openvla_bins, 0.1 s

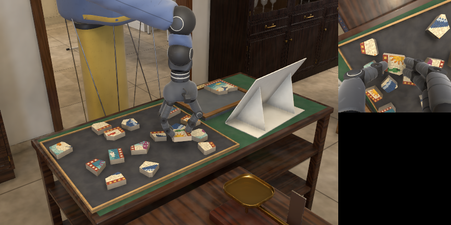R 38 52 1253, 2 89 46, -98 11 -17, 38, tips 0 -29 177, 15 32 178, -15 32 178. Camera 710, -2 -89 -46

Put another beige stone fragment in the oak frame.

136 118 144 128 124 126 39 128 128 128 128 128 128 128 128 128
